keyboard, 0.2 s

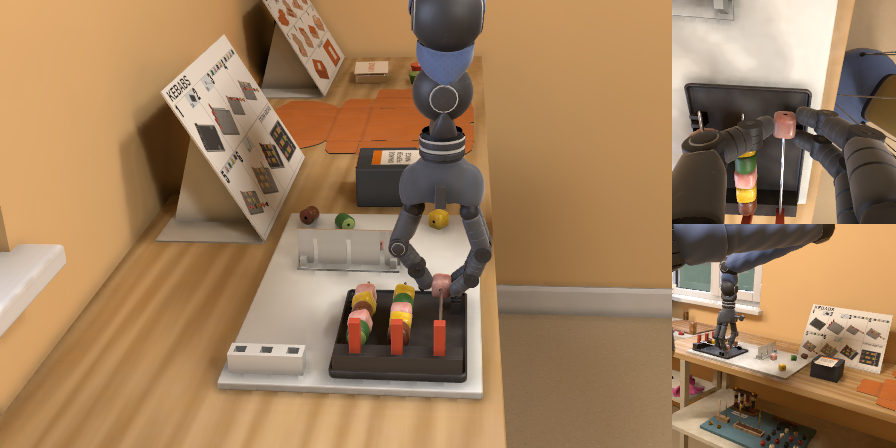R 121 584 1136, 0 100 -1, 99 0 -14, 21, tips 0 -22 176, 15 22 177, -15 22 178. Base. Camera 651, -2 40 92, 100 4 0

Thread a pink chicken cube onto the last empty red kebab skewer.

> s4 x14
